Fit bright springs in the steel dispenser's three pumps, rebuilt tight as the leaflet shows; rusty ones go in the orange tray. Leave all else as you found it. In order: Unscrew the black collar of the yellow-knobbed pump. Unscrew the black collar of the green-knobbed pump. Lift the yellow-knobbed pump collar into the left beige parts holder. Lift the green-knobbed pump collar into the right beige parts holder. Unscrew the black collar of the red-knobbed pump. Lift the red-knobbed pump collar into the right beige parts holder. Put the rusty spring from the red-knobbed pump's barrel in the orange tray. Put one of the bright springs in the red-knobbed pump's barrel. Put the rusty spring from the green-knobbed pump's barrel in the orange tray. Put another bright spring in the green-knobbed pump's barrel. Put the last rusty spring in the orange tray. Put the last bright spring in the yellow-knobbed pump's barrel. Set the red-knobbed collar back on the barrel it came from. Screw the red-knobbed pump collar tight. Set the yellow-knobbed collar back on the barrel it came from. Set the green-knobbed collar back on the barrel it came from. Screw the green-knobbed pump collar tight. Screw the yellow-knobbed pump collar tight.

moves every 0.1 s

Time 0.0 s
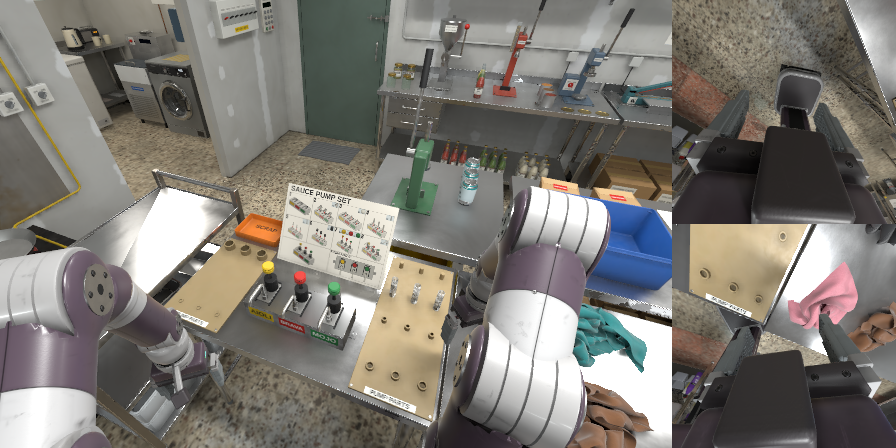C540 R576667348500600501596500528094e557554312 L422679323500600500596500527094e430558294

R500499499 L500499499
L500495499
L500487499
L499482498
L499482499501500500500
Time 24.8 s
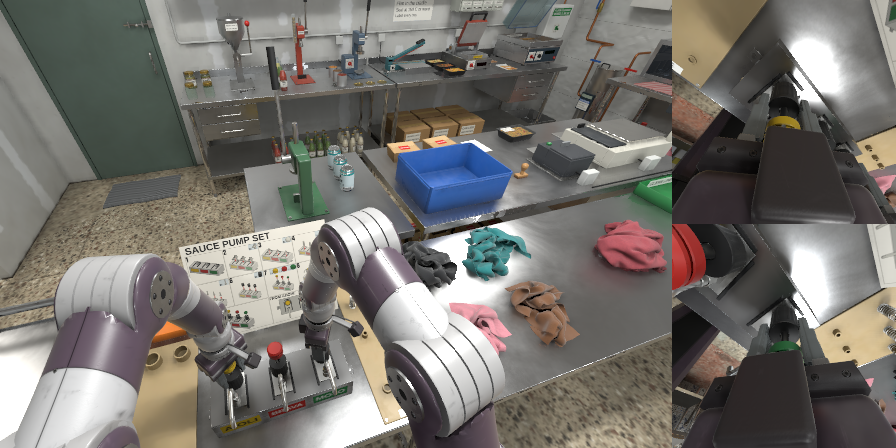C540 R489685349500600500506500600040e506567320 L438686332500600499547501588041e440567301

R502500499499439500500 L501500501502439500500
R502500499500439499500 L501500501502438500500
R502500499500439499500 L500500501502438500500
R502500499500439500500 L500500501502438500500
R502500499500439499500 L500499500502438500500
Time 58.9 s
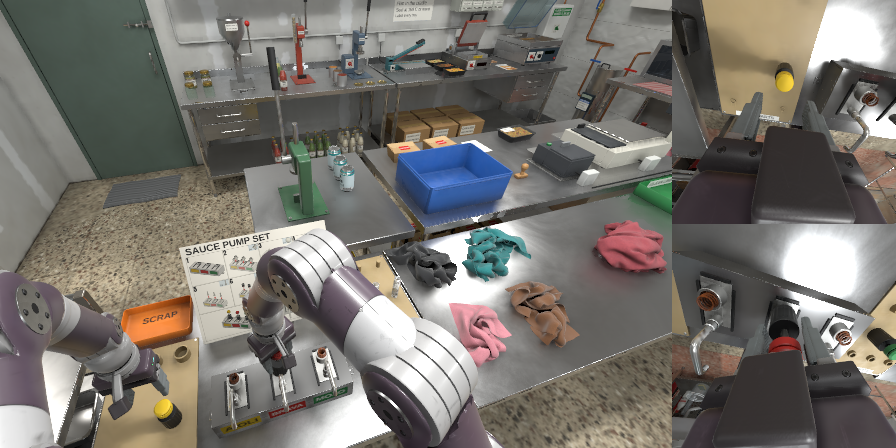C540 R463683341500600500578500563048e492570312 L399676318500600500596500529058e418560286

R501500499500561500500
R501500499500561500500
R501499499501561500500
R501499499501561500500
R501499499500561500500
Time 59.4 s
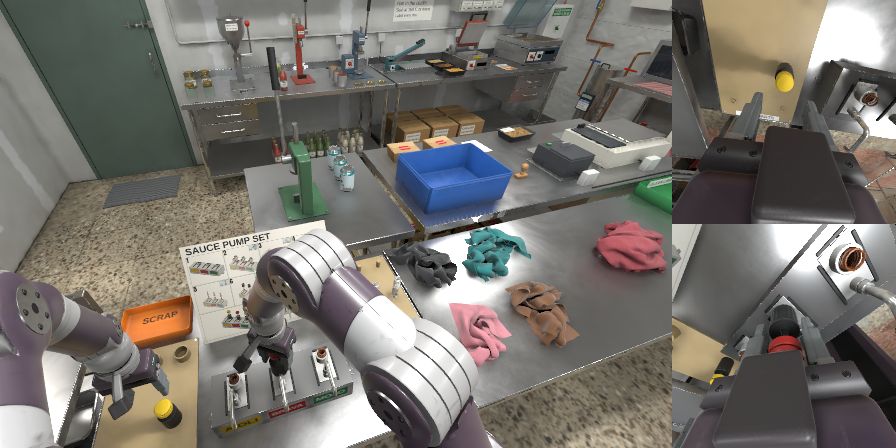C540 R463683341500600500595500468048e492570312 L399676318500600500596500529058e418560286

R502499500500561500500
R501499500501561500500
R501500499501560500500
R501502499500560500500
R501503499500561500500
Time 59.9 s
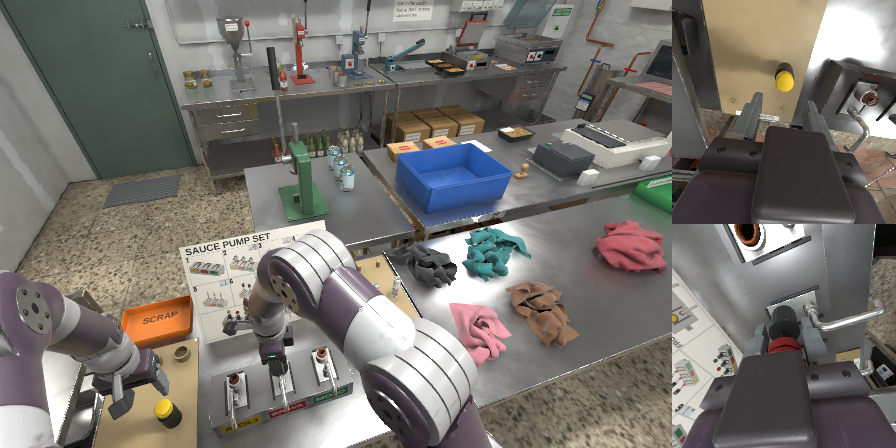C540 R463684341500600500503500400048e492571312 L399676318500600500596500529058e418560286

R501503499501561499500
R501502499501548499485
R501501499500524500500
hold
hold
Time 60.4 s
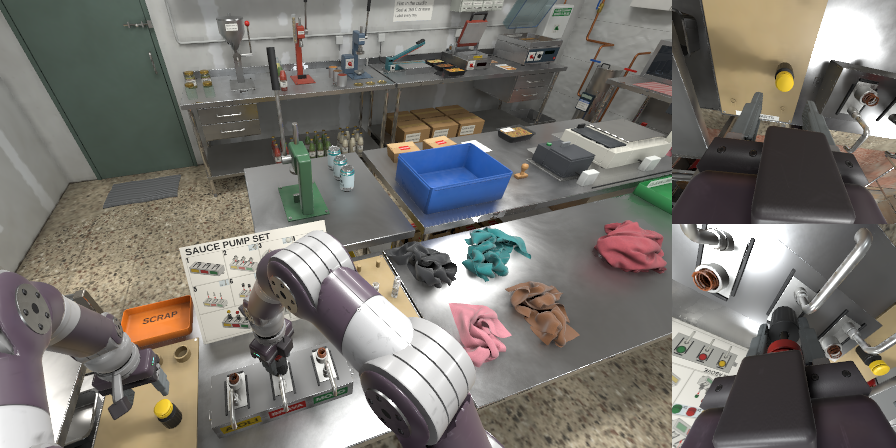C540 R463685341500600500451500413041e491572313 L399676318500600500596500529058e418560286

R502500499500486500500
R502500499500463500500
R502500499500445501500
R501499500499439501500
R501500500499438500500
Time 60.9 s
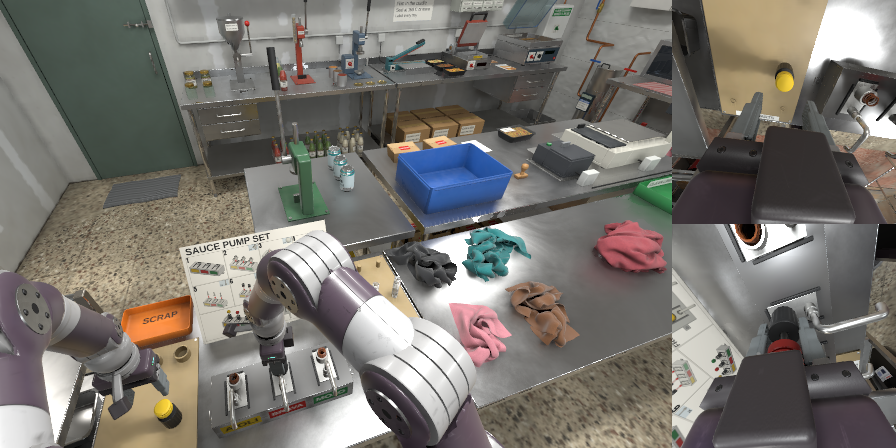C540 R463685341500600500527500404041e492571312 L399676318500600500596500529058e418560286

R501500499499438500500
R502500499499438501500
R502500499499438500500
R502500499499438500500
R502500500499438500500
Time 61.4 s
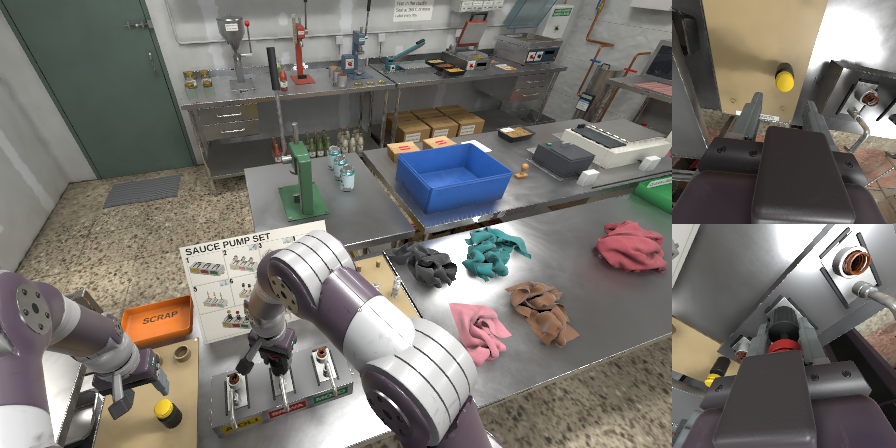C540 R463685341499600500599501483041e492571312 L399676318500600500596500529058e418560286

R502500500499438500500
R501500500500438500500
R501500500500438500500
R501500500500439500500
R501500500499439500500
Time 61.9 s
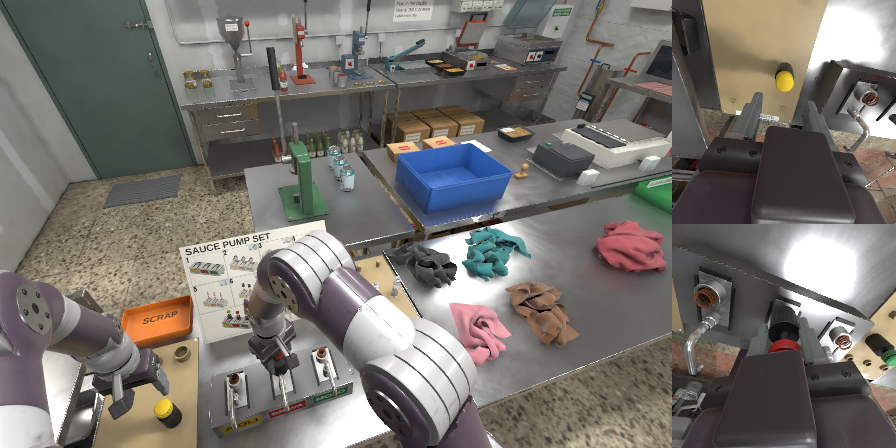C540 R463685341500600500558500581041e492571313 L399676318500600500596500529058e418560286

R501500500499438500500
R501500499500438500500
R502500499500438500500
R502500499499438500500
R501500499499438500500
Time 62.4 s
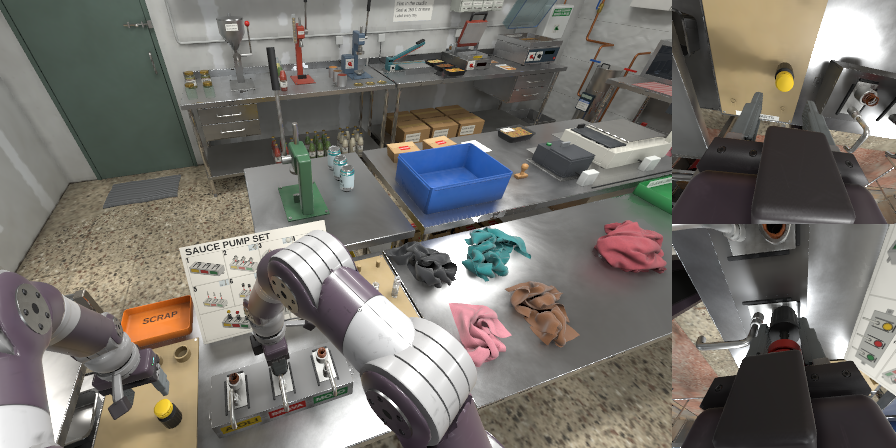C540 R463684341500600500451500587041e492571312 L399676318500600500596500529058e418560286

R501500499500438500500
R501500499500439500500
R501499499499444500500
R501498499499452500500
R502497500500460501500
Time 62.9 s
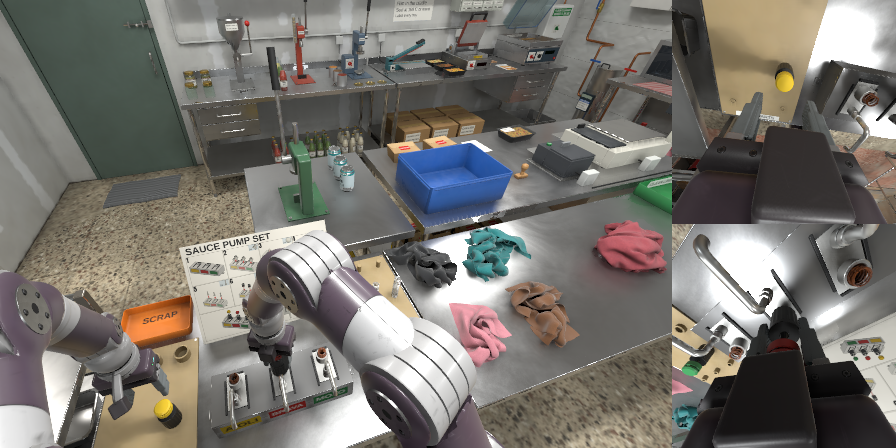C540 R463684340501600500400501507041e492571312 L399676318500600500596500529058e418560286

R501495500500464501500
R501494499500467500500
R501493499500470500500
R501493499500475500500 Le497497502
R501492500500481500500
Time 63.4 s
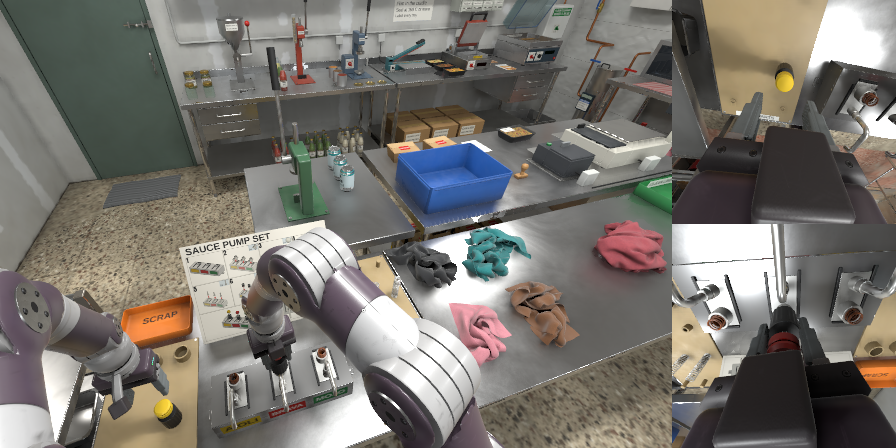C540 R463681341501600500411501455041e492569311 L399676318500600500596500529058e418559286

R501493500500488500500
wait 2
R501499499
hold
R501495499500500500504
R501487499
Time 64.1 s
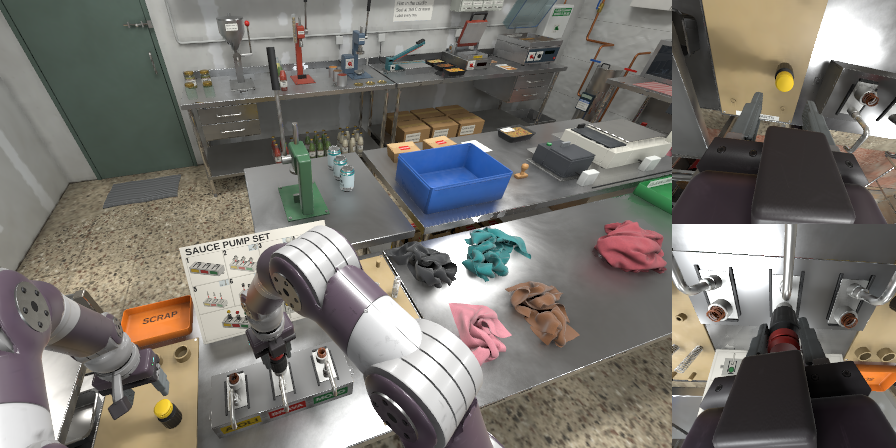C540 R463680341501600500414501449041e493568311 L399676318500600500596500529058e418559287

R501481499
R501478499
R506474501500505500500
R514470504500514500500
R527475507499528500500
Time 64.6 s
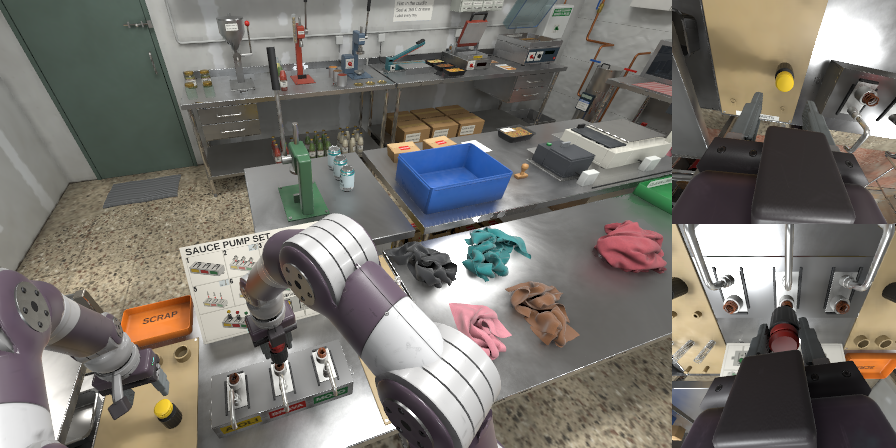C540 R466668341500600501410500457041e498560307 L399676318500600500596500529058e418559287

R540487510499542500500
R547497512500551500500
R550500512501554499500
R550500512500554498500
R550501512500554498500
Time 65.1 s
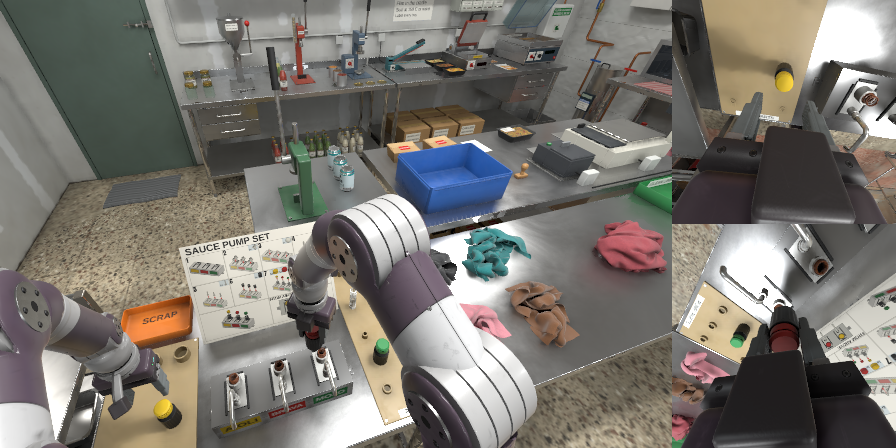C540 R488665347499600500409500541041e511555309 L399676318500600500596500529058e418559287

R550501512500554499500
R550501512501554499500
R550501512500554499500
R550501512500554499500
R550501512500554498500
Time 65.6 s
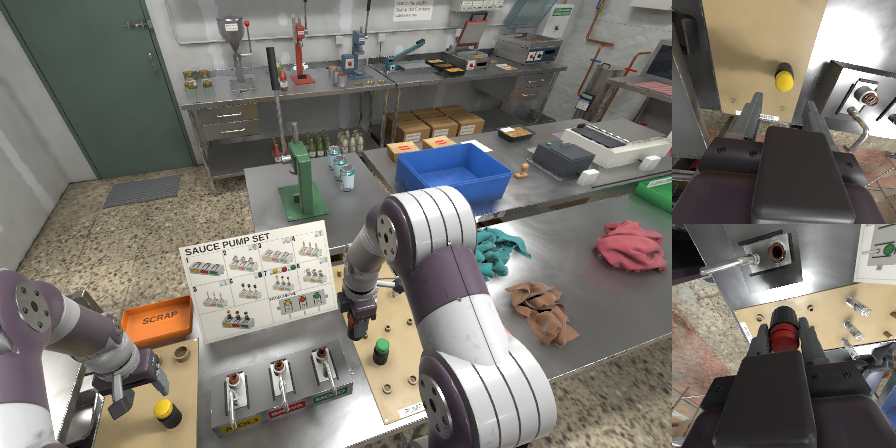C540 R514665354499600500483500599041e525554313 L398676318500600500596500529058e418559287

R550501512500554498500
R550501512500554499500
R549501513500554499500
R548506512500553498500
R547514512500551498500
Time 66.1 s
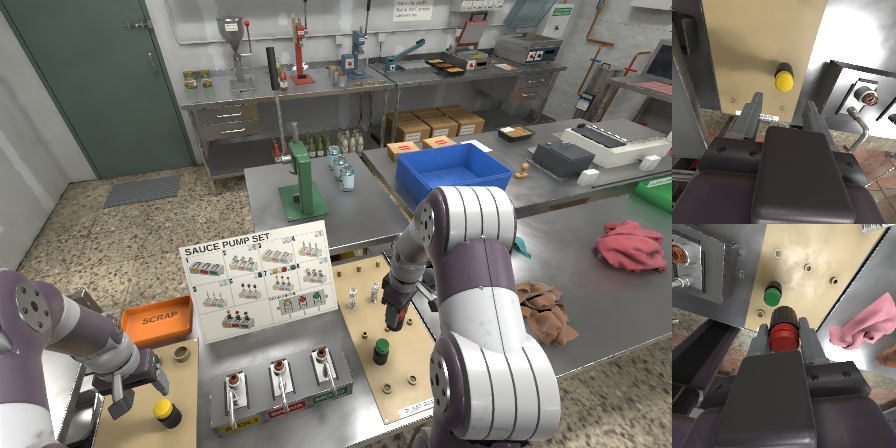C540 R539667361499600499572501570041e538556318 L398676318500600500596500529058e417559287

R540527509501543499500
R528540506501530499500
R515549502501517499500
R506553500501507499500
R501549499
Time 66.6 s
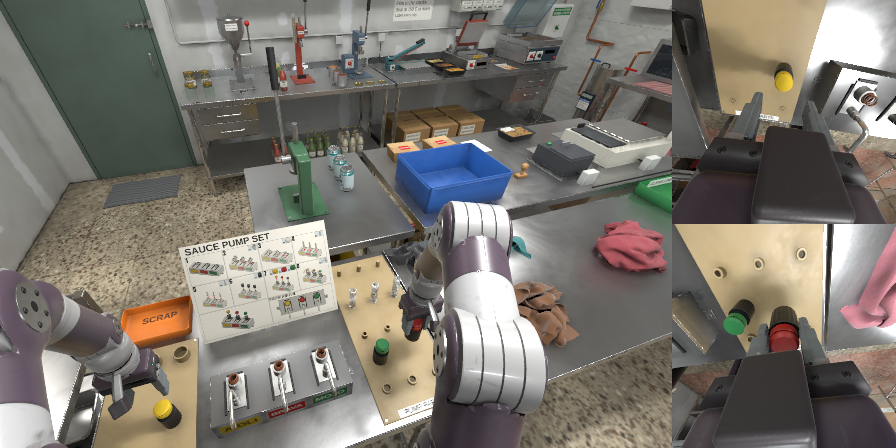C540 R551688364500600499596500529041e546572329 L398676318500600500596500529058e417559286

R500542498
R500532498
R500520498
R500512499
R500508499
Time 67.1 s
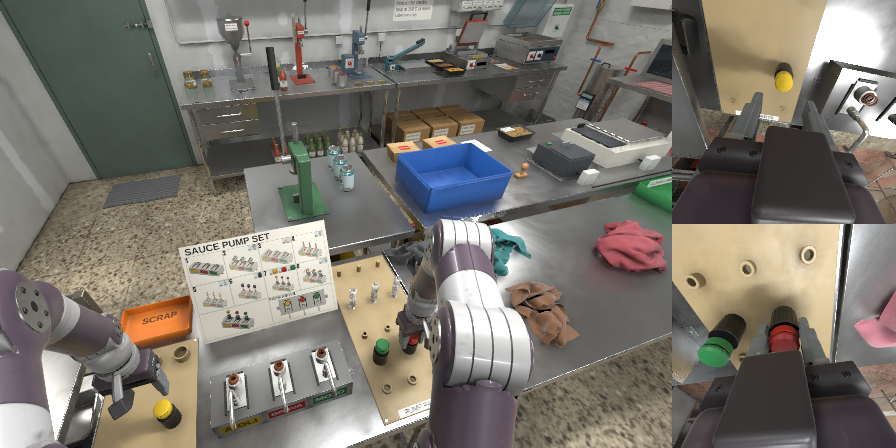C540 R552703364500600500596500529041e547583334 L398676318500600500596500529058e417559286

R499506499
R499503499
hold
hold
hold
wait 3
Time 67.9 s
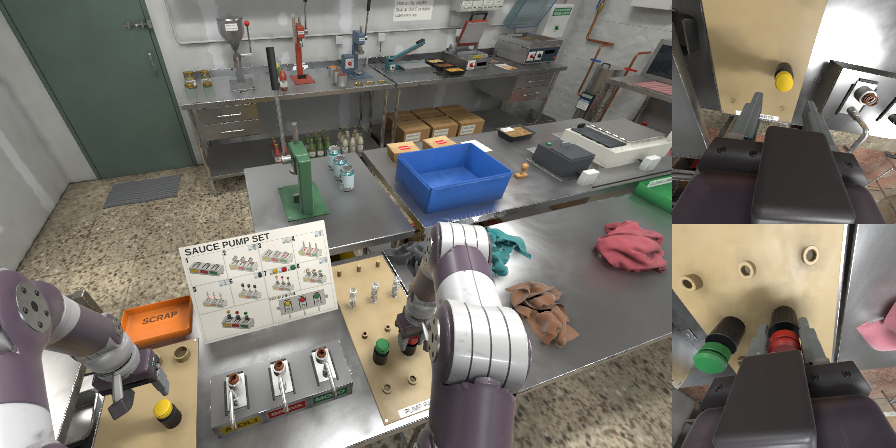C540 R552705364500600500596500529041e547585335 L398676318500600500596500529058e417559286

R499499499500501500517 L513499503501500500497
R499497499 L527499507501500500492
R500487499 L540499512500500500500
R501474500 L549499516500500500495
R500461500 L553499517
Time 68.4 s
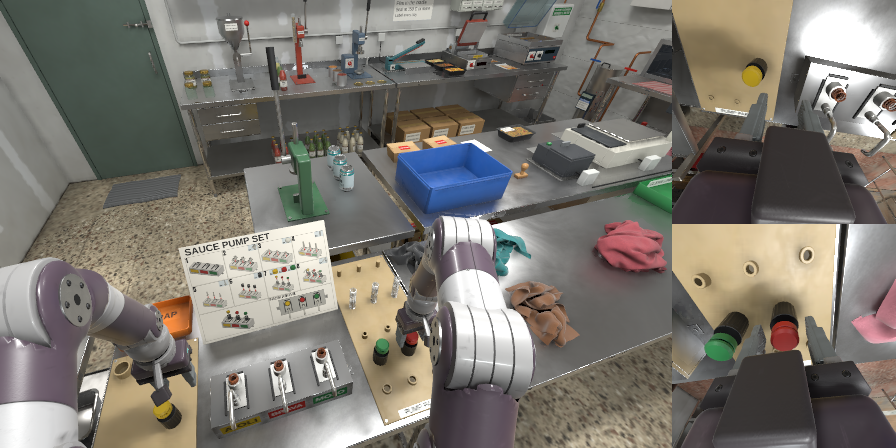C540 R551698364500600501596499528058e546581333 L416676324499600500596501529045e426558289

R498453503500500500497 L554499517500500499495
R492454514500502501500 L554500517
R486463527501505501493 L553500518501500499495
R481478539501507500500 L553500518
R477490545502508500496 L554499518500500498495
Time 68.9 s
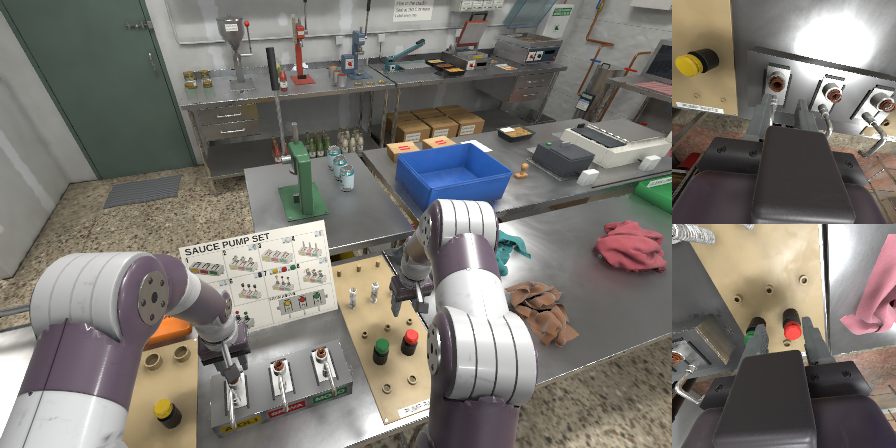C540 R545680377500600502598499521046e542570330 L444676333498600500596501529030e443560295

R476497547503509500500 L554499518
R476499547503509500496 L551501516
R476499547503509501500 L538505512
R476499544504509501500 L524509507
R481504533503507501500 L511507503
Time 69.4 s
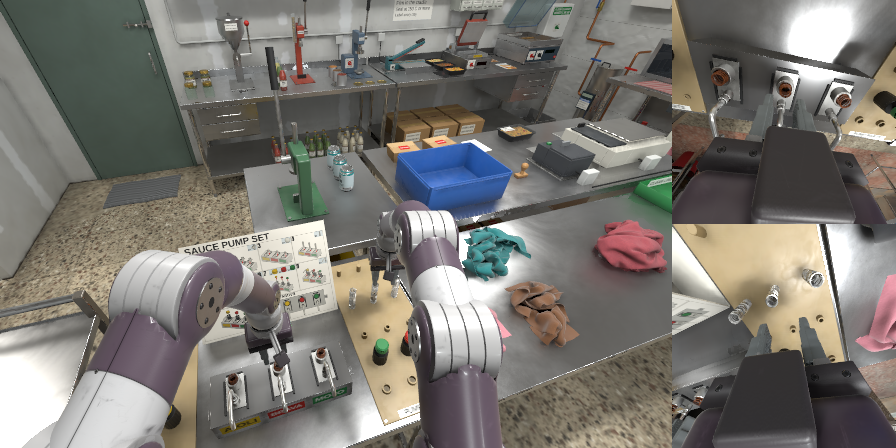C540 R533680400500600506600499505042e534582339 L463679339499600499596501529030e455564299

R488508520502504501500 L503503500501500499497
R494506509
R498501502502500500497
R500500499501500500497
hold
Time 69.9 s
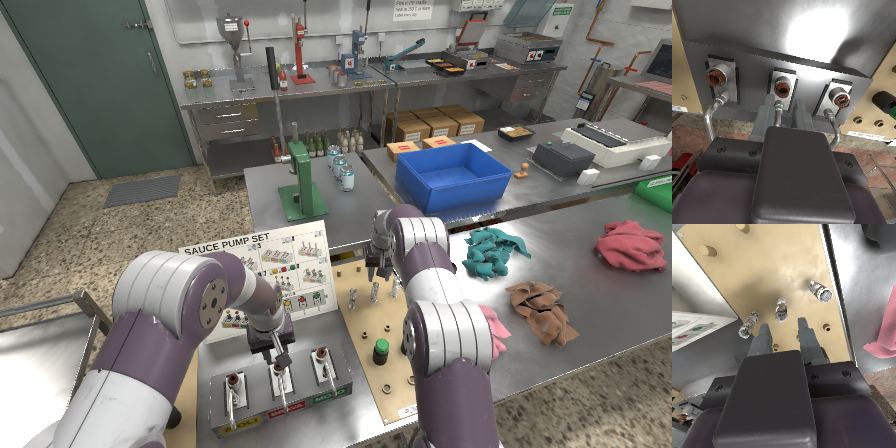C540 R531682405500600508600500503039e533588342 L464679339500600500596500529027e455565299

L499499499
hold
hold
R499498498
hold
R499501499 L499501499
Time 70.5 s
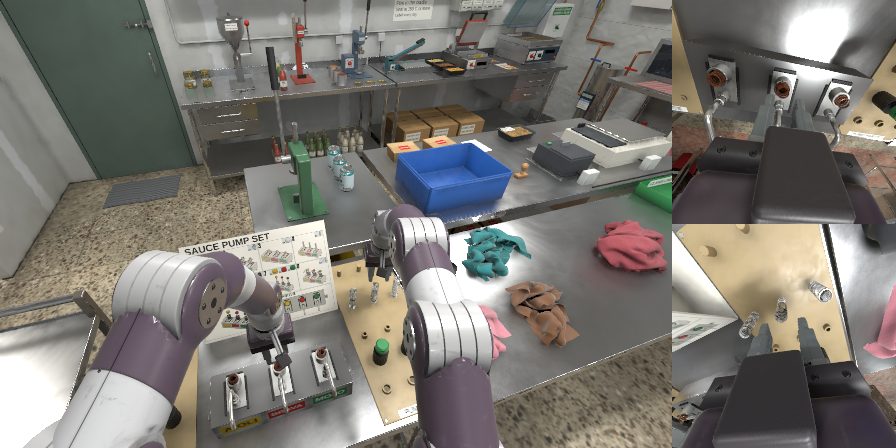C540 R531682404500600508600500503039e533588342 L464679339500600500596500529027e455565299

R498512501 L499507498
R497523503501499500500 L499515498
R497528503 L499521499
R498525501 L499523499
R499515499 L499519498
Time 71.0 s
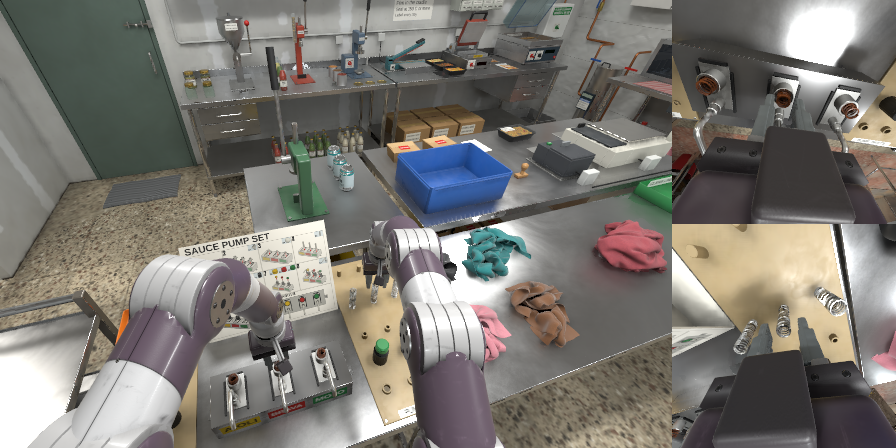C540 R530693406500600508600500504039e533597344 L463688339500600500596500529027e456571302

L499514498
L500507499
hold
R499499499
hold
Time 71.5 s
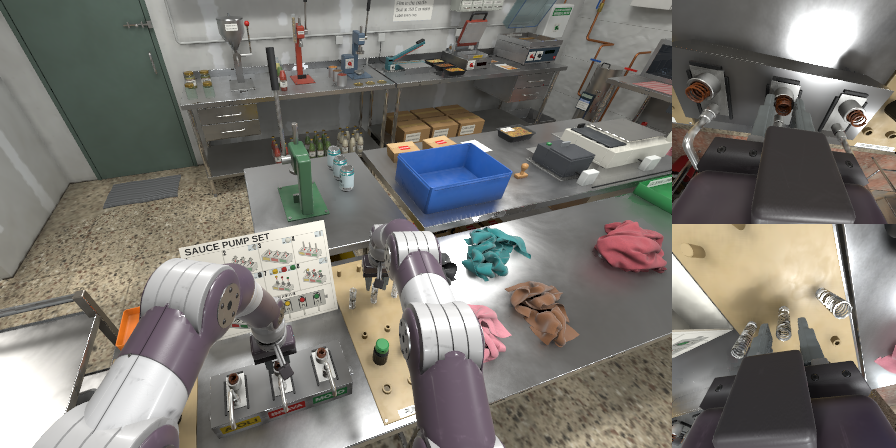C540 R530694406500600508600500504039e533598345 L463691340500600500596500529028e456574305

R499499499500500500474 L499501499500500500485
hold
hold
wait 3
R500499499500500500490
R500497499 L500499498
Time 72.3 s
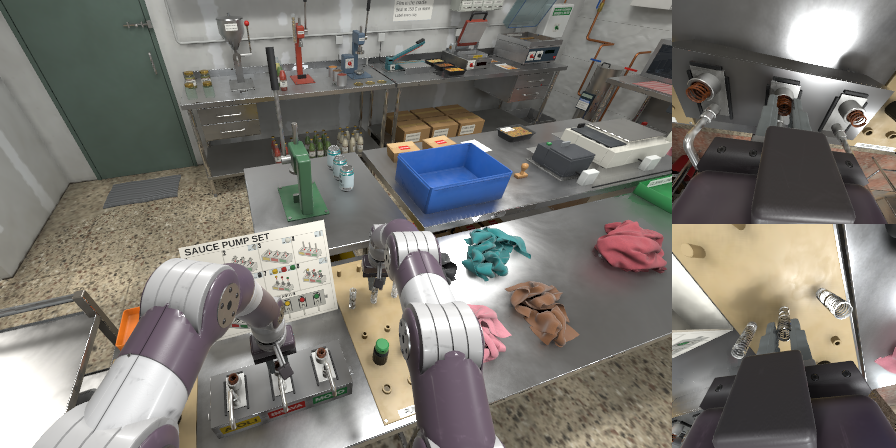C540 R530694406500600508600500504020e532598345 L463691339500600500596500529021e456574304

R500491499 L500492498
R499484499 L500482499
R499480499 L499471499
R499479499 L499465498
R500481499 L499461498
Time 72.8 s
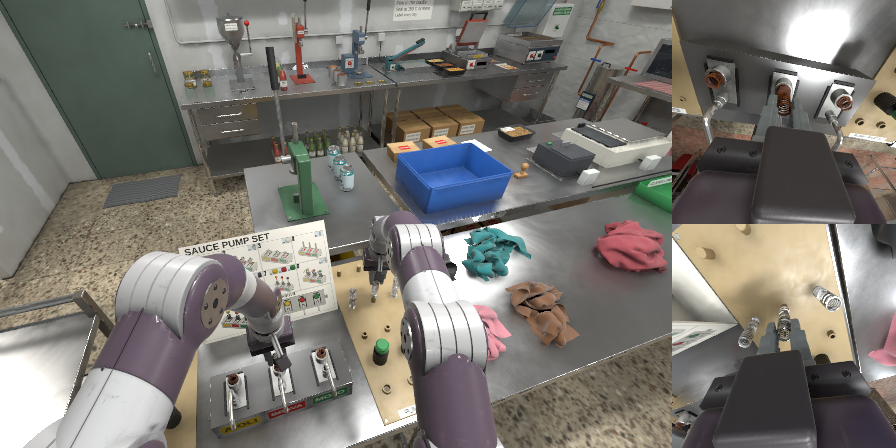C540 R530687406500600508600500504020e533592343 L463681339500600501596500529021e455566299

R500483499 L500461498
R499489499 L500467499
R499495499 L499475499
L499486499
hold
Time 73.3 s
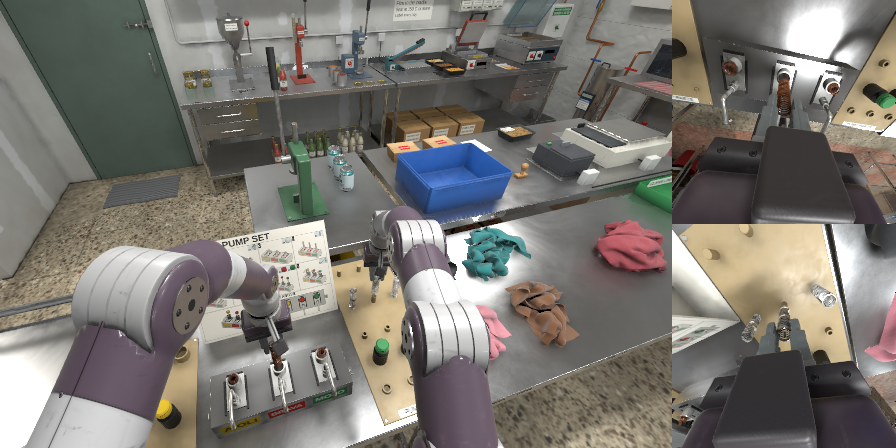C540 R530683406500600508600500504020e533590343 L463666339500600500596500529021e454557293

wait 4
R499498498 L499499498
hold
R499498498
hold
hold
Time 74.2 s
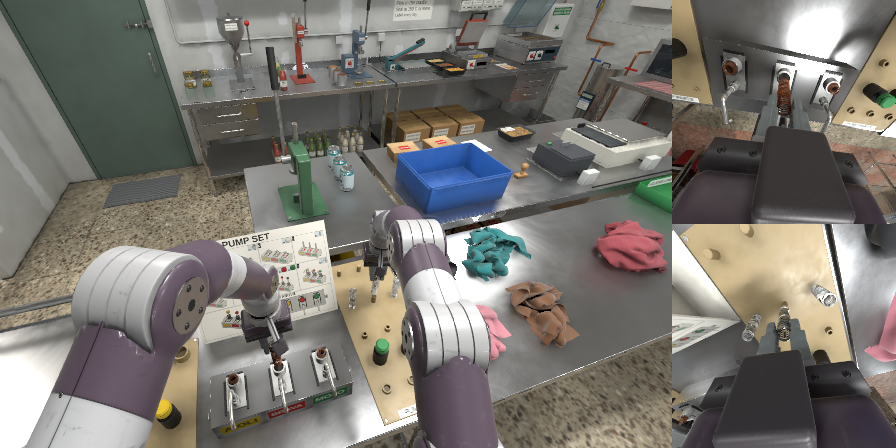C540 R530683406500600508600500504020e533589342 L463666339500600500596500529021e454557293

R493491492500498500500 L486499498
R485482485500497500500 L471499496
R477472478500495500500 L456498494
R472468472499493500500 L447498493
R469468468499492500500 L444499492
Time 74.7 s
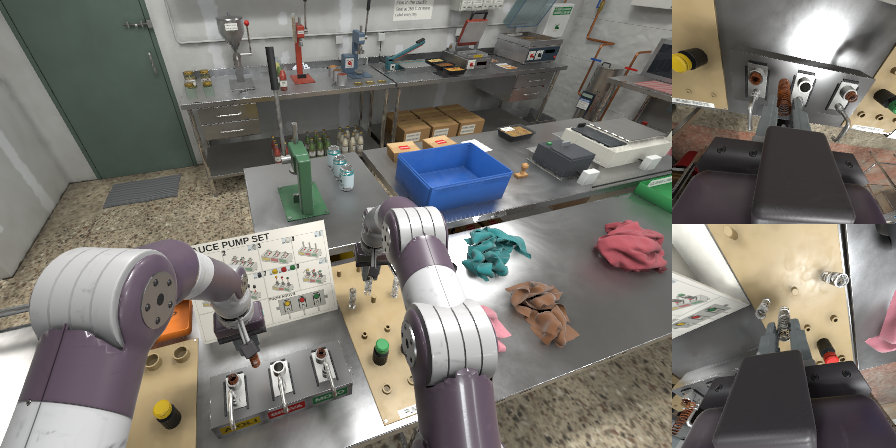C540 R522673398499600509599500511020e528577336 L447666338501600500596499529021e445556292

R467472467499491500500 L444499492
R465477466499490500500 L444498493
R464483464499489500500 L444498494
R463489462499488500500 L444499494
R463494461499487500500 L444500495501500502500
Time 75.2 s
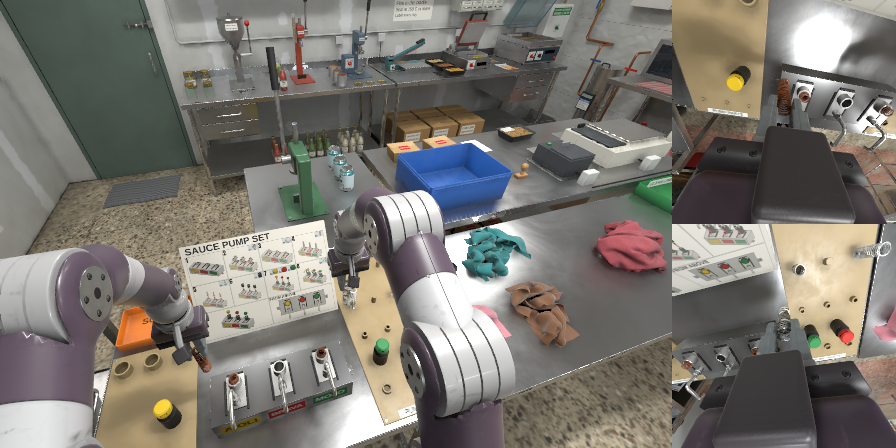C540 R504663381498600508596499529020e520563324 L419666335501600500596499529021e431556290

R462497461499487500500 L444501500502499503500
R462499462499487500500 L444502505504498503500
R462499462499487501500 L445504512506497504500
R462499462499486501500 L447506519508496506500
R463499461500486501500 L450507526510495507500
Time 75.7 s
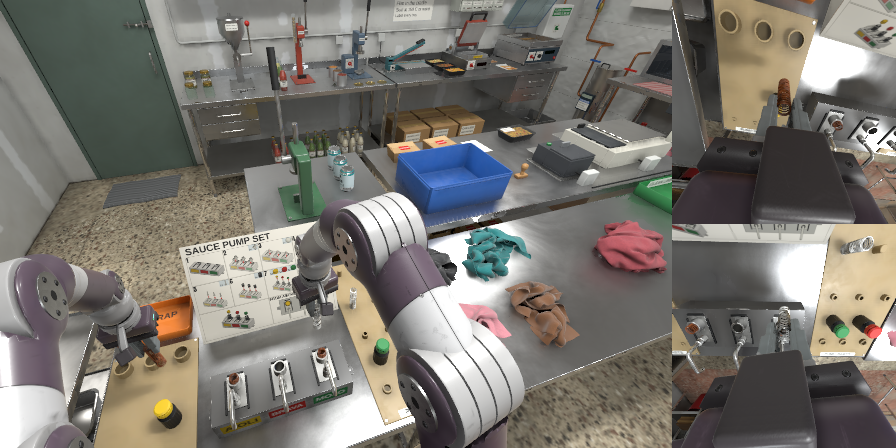C540 R484663361497600507586499550020e511558314 L390668340496600508594501533021e417562292

R463499461500487500500 L453509532511494508500
R463499461499487500500 L458510537513493508500
R464499464499487501500 L461511541515492509500
R471500470499489501500 L462511544516492509500
R480500478499492501500 L463511544516492508500
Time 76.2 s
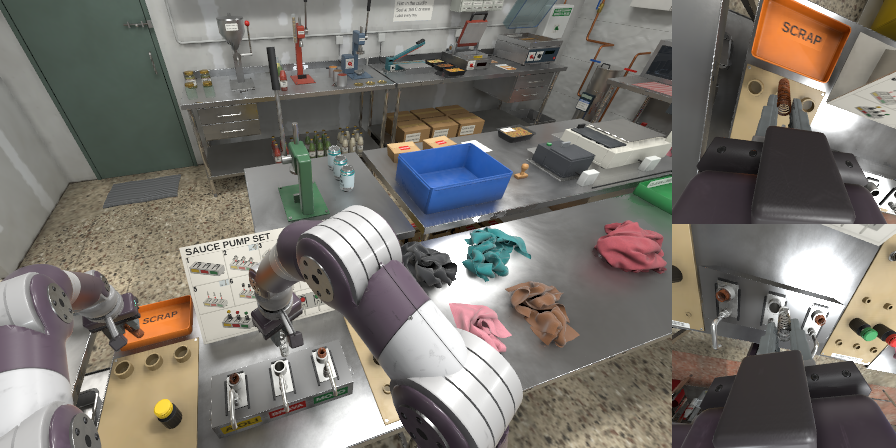C540 R466663343495600507573499568020e502556304 L368674360482594528589504545021e408575298

R489499487 L464511543517493508500
L467509541517493508500
L473507534514494506500
L481504525510496505500
L491501513506498503500
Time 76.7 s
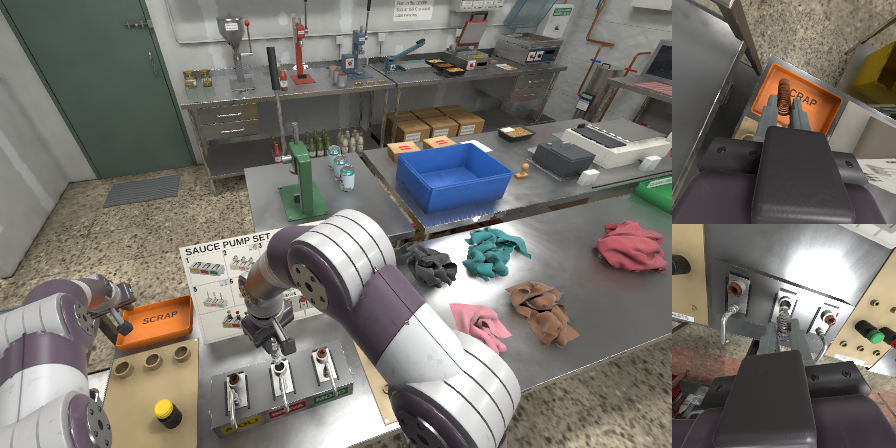C540 R463663340494600506571500571020e501556303 L352680379469583546583500556021e403592304

hold
L502498500
hold
hold
hold
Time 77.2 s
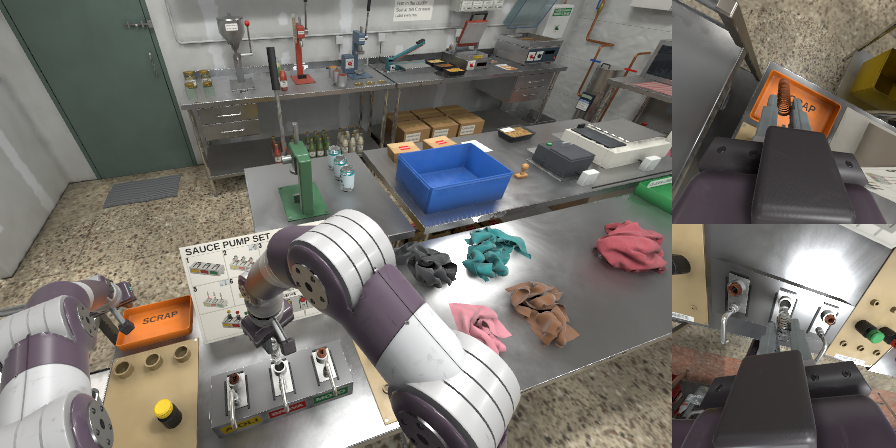C540 R463663340494600506571500571020e500556303 L352680380468581548583500556021e403593304

R502500500 L502498500
R503500500 L503498501
hold
R502499500
hold
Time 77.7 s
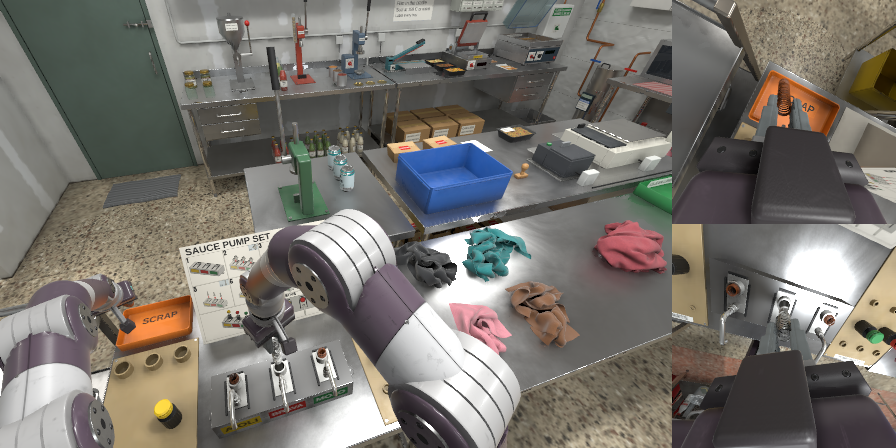C540 R463663340494600506571500571020e501556303 L352680381468581548583500556021e403593304

hold
R501505499
R502511499
R502513499
R501513500
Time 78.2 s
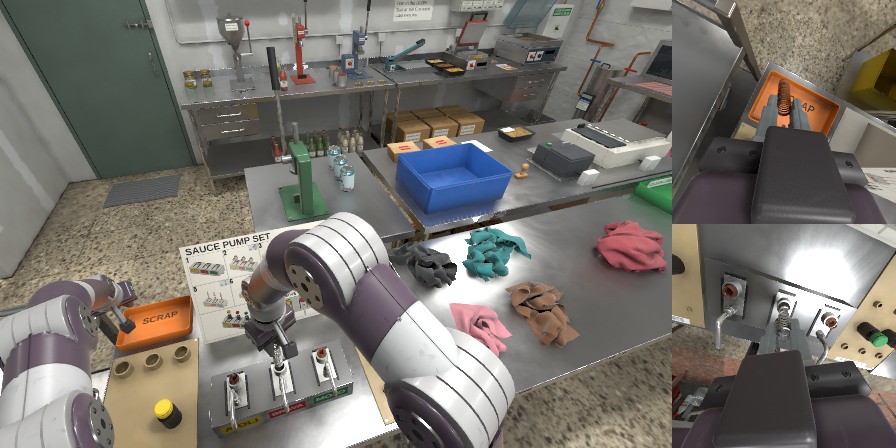C540 R463667340495600505571500571020e499558305 L352680380468581548583500556021e403593304

R501510500
R501507499
R501505499
R501505499
hold
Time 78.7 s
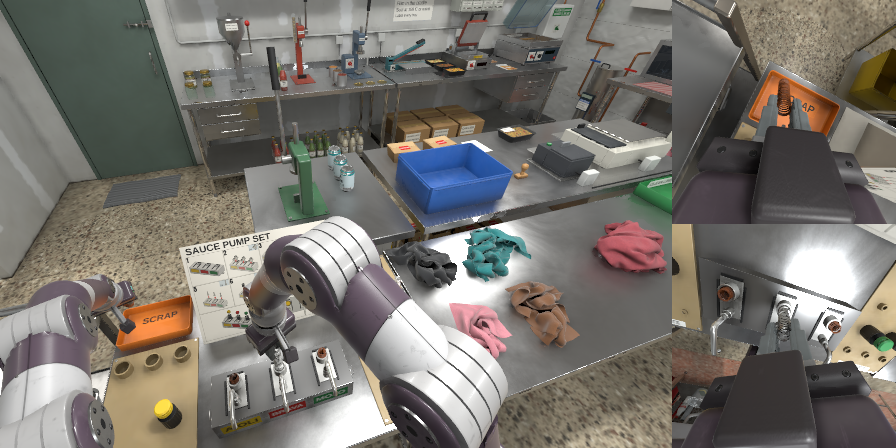C540 R463672340495600506571500571020e498561306 L352680380468581548583500556021e403593304

hold
hold
R502499499
hold
hold
R502499499
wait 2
R502508499 L500510500
R502517499 L500522500
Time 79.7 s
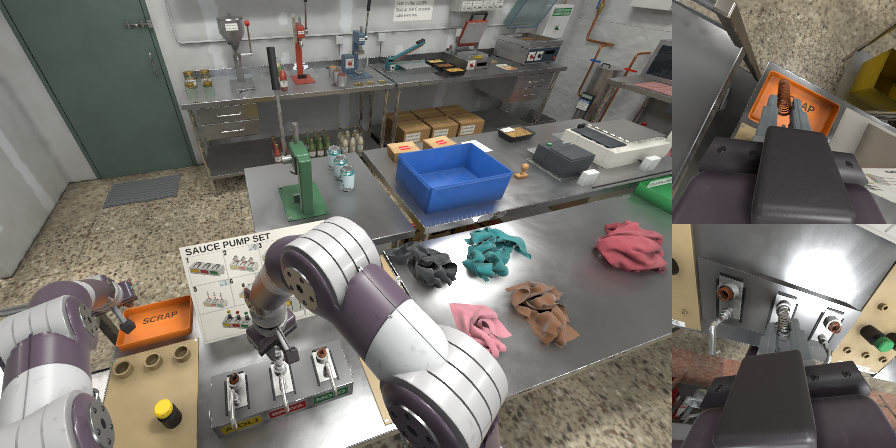C540 R463673341494600506571500571020e497562307 L352681381468581548583500556021e403595305

R502522499 L499533501
R501523499 L499534501
R502523498 L500530500
R502521499 L501522499
R502517499 L502511499
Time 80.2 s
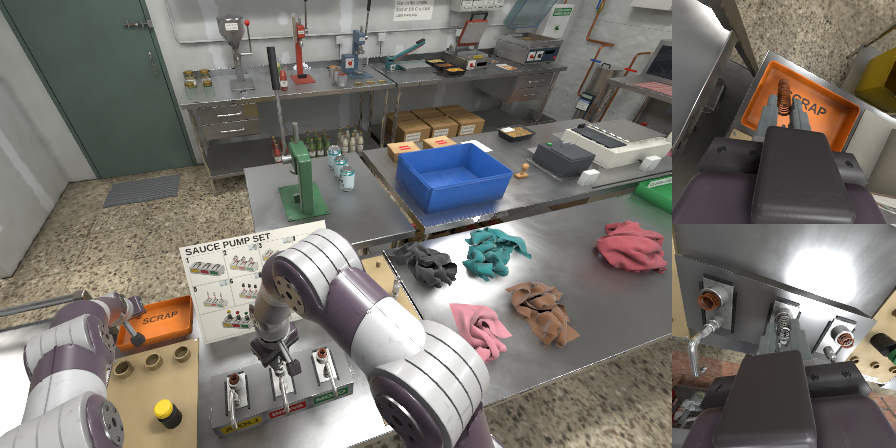C540 R464685340494600506571500571020e494570310 L351698381468582548583500556021e401609306

R502513499
hold
R502501499500500500513 L501498499500500500520
hold
hold
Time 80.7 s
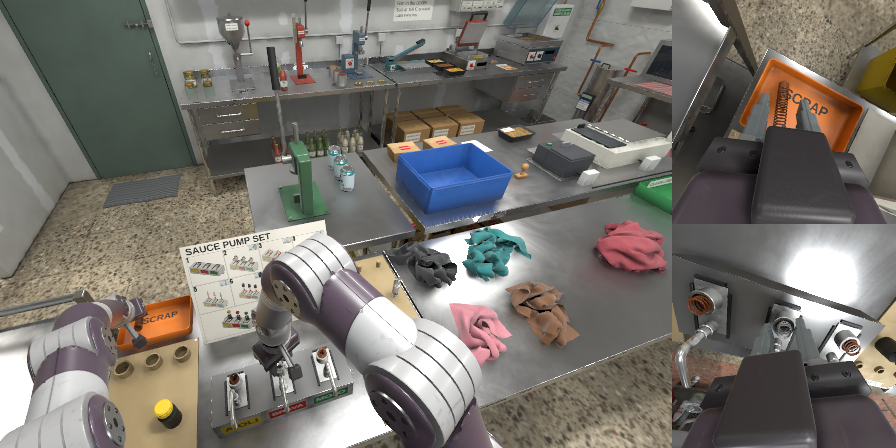C540 R464689340494600505571500571033e493572312 L351699381468581548583500556041e401610306

hold
hold
hold
hold
hold
R500499499
